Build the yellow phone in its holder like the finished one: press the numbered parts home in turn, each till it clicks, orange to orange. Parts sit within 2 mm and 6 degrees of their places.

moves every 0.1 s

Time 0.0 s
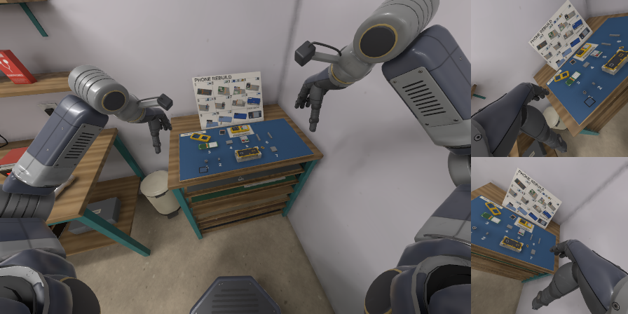C547 R553555349500600500497500600096t515488623i521606624m504606625r487607622l472604602e614545292 L443579352500600500503500400096t515512623i521394624m504394625r487393622l472396602e393570284

R500499499 L500499499
Lm500502500
Li498500500m500519499r500511501l500502501
Li496500500m500544485r500542494l502524507
Li495500500m501555462r502563467l506554496
Lm502541456r503551448l507561468
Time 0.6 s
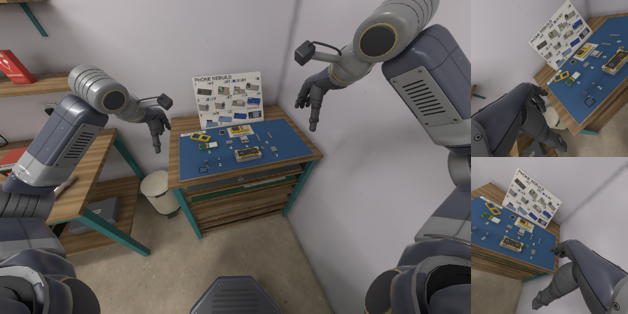C547 R553555349500600500497500600096t515488623i521606624m504606625r487607622l472604602e613545292 L443579352500600500503500400076t515512623i517395624m505448599r488450602l476438605e393570284

Li498500500m502517469r502523457l505538455
Ll501510466
Lm500501494l500499484
Lm500500496r500500498
Rm500498500 Lr500499496l501500496
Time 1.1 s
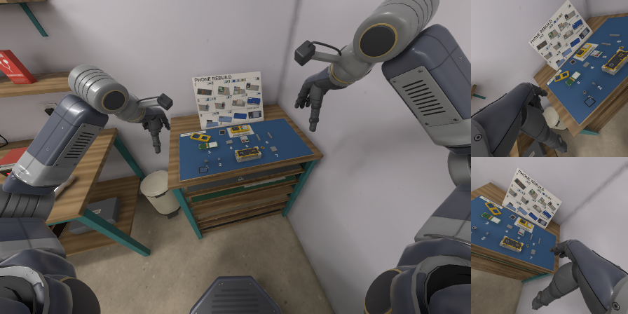C547 R553555349500600500497500600096t515488623i521606624m504606625r487607622l472604602e613545292 L443579352500600500503500400072t515512623i515394624m506456575r490461570l478461561e393570285

Ri498500500m500481499r500489501l500498501 Lr500500498
Ri496500500m500456485r500458494l502476507 Lr500500498
Ri495500500m502445462r502437467l506446496 Lr500500499
Rm502459456r503450448l507439468
Ri498500500m502483469r502477457l505462455
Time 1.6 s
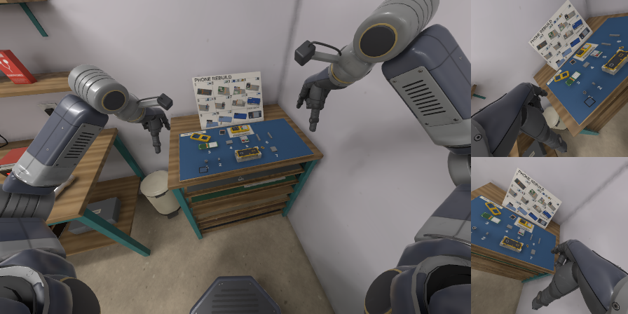C547 R553555349500600500497500600072t515488623i516604624m506545585r490540581l478541586e613545292 L443579352500600500503500400072t515512623i515394624m506456575r490460567l479461559e393570284

Rl501489465
Rm500499494l500500486
Rm500500496r500500498l500501494
Rm500500497r500500498e497510506
Rr500500498e490521515
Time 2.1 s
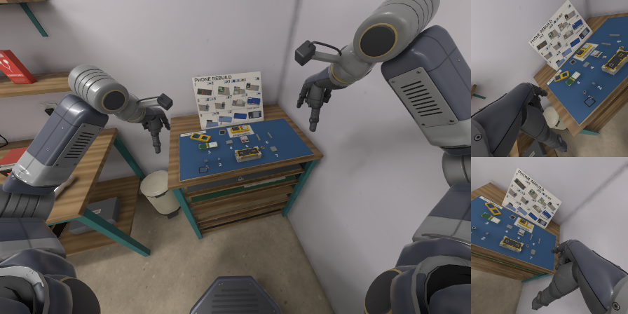C547 R553555349500600500497500600072t515488623i515605624m506544575r490539569l478539560e613546293 L443579352500600500503500400072t515512623i515394624m506456575r490460567l479461559e393570285

Rr500500498e483528521
Re481529521 L500500499
Rr500500498e479526519
Rr500501499e483519514
R500500498r500501499
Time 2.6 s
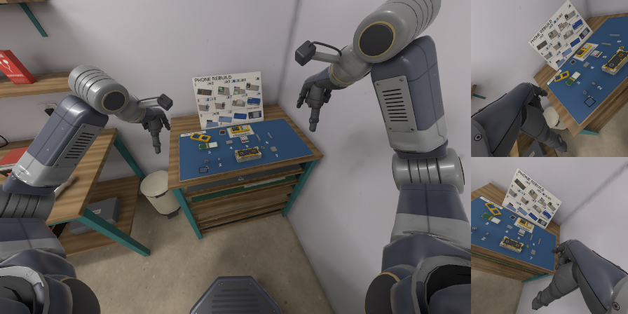C547 R553555349500600500497500600072t515488623i515605624m506544575r490540567l478539560e604560302 L443579352500600500503500400072t515512623i515394624m506456575r490460567l479461559e393570284

hold
hold
B502499501
B510493505
B522485511
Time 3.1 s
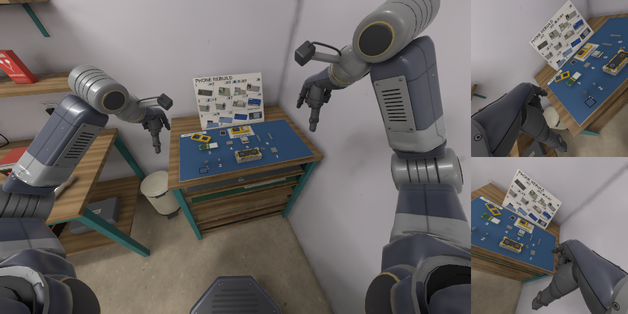C546 R553554350500600500497500600072t515488623i515605624m506544575r490540566l478539560e604560303 L443578353500600500503500400072t515512623i515394624m506456575r490460567l479461559e393570286

B533477517
B540473520
B541472521
B536475518
B525483513
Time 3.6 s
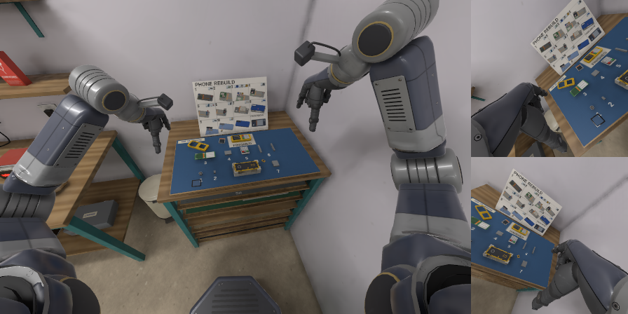C547 R553556349500600499497501600072t515488623i515606624m506544575r490540566l478539560e601560299 L443579352500600499503499400072t515512623i515394624m506456575r490460567l479461559e391570282

B512493506
hold
B499500500
B500499501
B502498501
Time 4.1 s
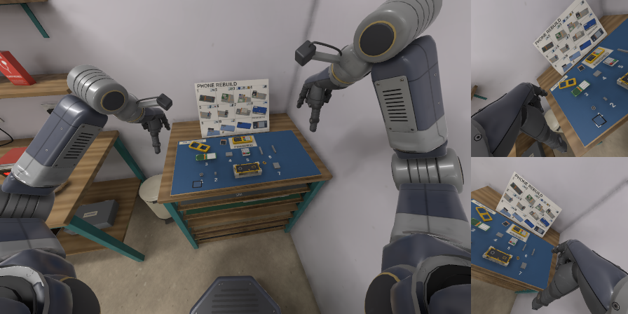C546 R553554349500600500497500600072t515488623i515606624m506544575r490540566l478539560e604560303 L443578352500600500503500400072t515512623i515394624m506456575r490460567l479461559e393570285

B504497502
B505497502
B505497502
B505496503
B506496503
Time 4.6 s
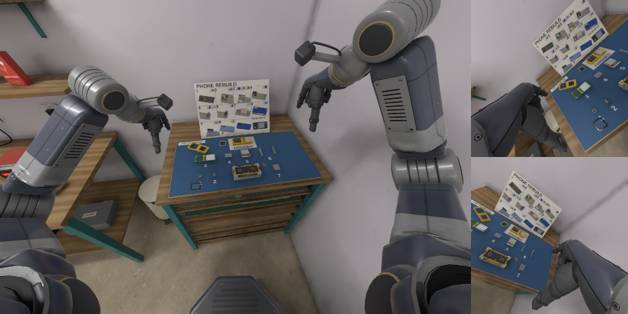C547 R553555349500600500497500600072t515488623i515606624m506544575r490540566l478539560e603560302 L443579352500600500503500400072t515512623i515394624m506456575r490460567l479461559e393570284

B507496503
B507495503
B507494504
B508494504
B508495504
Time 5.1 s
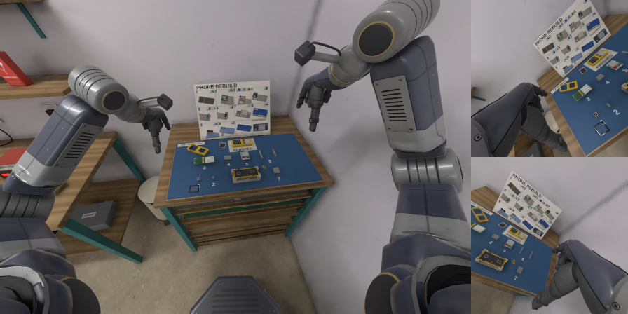C547 R553555349500600500497500600072t515488623i515606624m506544575r490540566l478539560e603560302 L443579352500600500503500400072t515512623i515394624m506456575r490460567l479461559e392570284

B508495505
B508494505
B509494504
B509494504
B509494505
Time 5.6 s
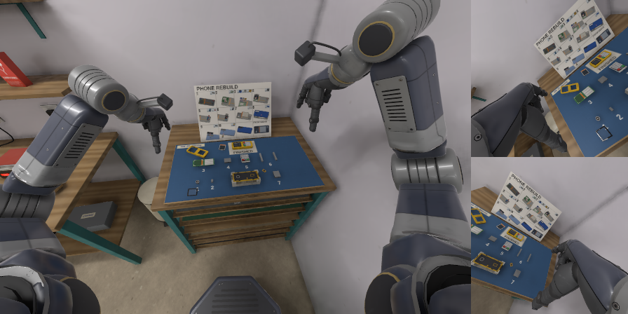C547 R553555349500600500497500600072t515488623i515606624m506544575r490540566l478539560e603560302 L443579352500600500503500400072t515512623i515394624m506456575r490460567l479461559e392570284

B508494505
B508494504
B508494504
B508494504
B508495504
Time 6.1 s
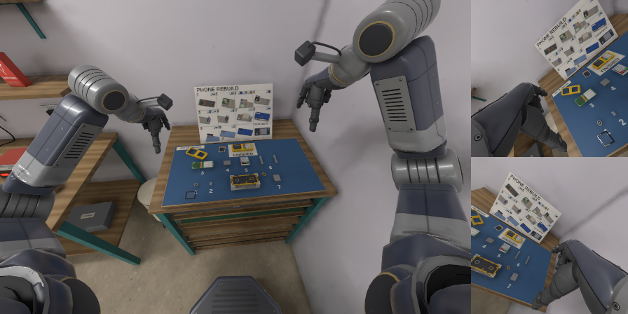C547 R553555349500600500497500600072t515488623i515606624m506544575r490540566l478539560e603560302 L443579352500600500503500400072t515512623i515394624m506456575r490460567l479461559e392570284

B508495504
B507495504
B506495503
B506496503
B505496503
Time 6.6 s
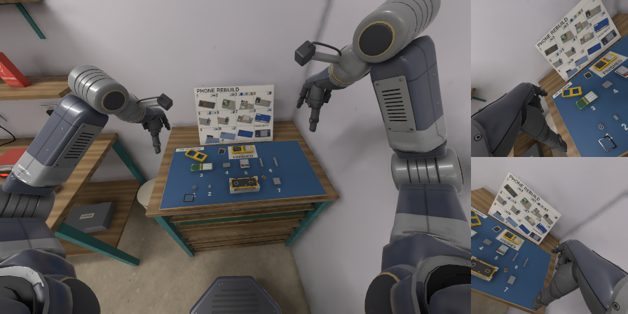C547 R553555349500600500497500600072t515488623i515606624m506544575r490540566l478539560e603560302 L443579352500600500503500400072t515512623i515394624m506456575r490460567l479461559e392570284

B505497502
B504497502
B503498502
B502498501
B502499501
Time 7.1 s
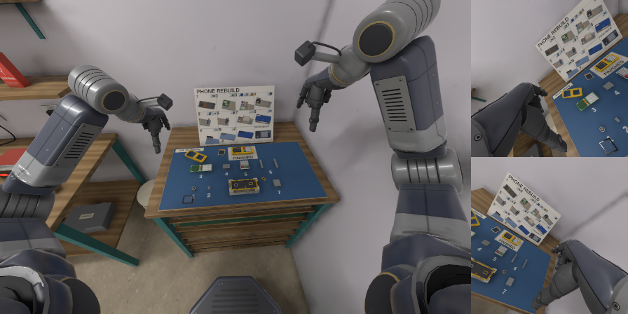C547 R553555349500600500497500600072t515488623i515606624m506544575r490540566l478539560e603560302 L443579352500600500503500400072t515512623i515394624m506456575r490460567l479461559e393570284

hold
hold
hold
hold
hold
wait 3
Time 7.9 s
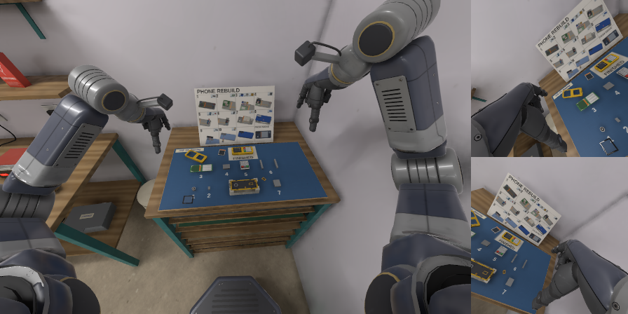C547 R553555349500600500497500600072t515488623i515606624m506544575r490540566l478539560e603560302 L443579352500600500503500400072t515512623i515394624m506456575r490460567l479461559e393570284

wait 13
R501501499
R502503500501499501500e499509500
R503507502501497501500e498516500
R504510503501496502500e496522500
R506514504502496502500e494529499
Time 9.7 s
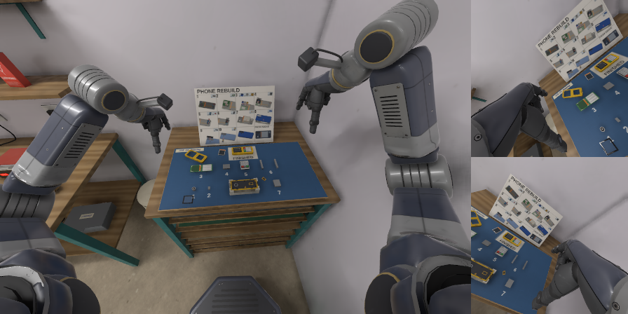C547 R554558351498600501493499600072t515488623i515606624m506544575r490540566l478539560e602566302 L443579352500600500503500400072t515512623i515394624m506456575r490460567l479461559e393570284

R509518504503496502500e492534497
R511521504503495502500e491538494
R513525504503496502500e488541492
R515529503503497502500e485543489
R517532501e483544486
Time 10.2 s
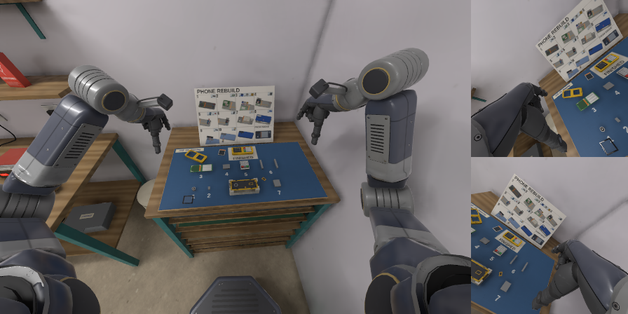C547 R560571354493600506486493599072t515488623i515606624m506544575r490540566l478539560e597588298 L443579352500600500503500400072t515512623i515394624m506456575r490460567l479461559e393570284

R518535498501499500500e481542483
R520537496501500500500e480541480
R521538493500501499500e480538478
R520539490499502498500e479534477
R519538488498502497500e480530477
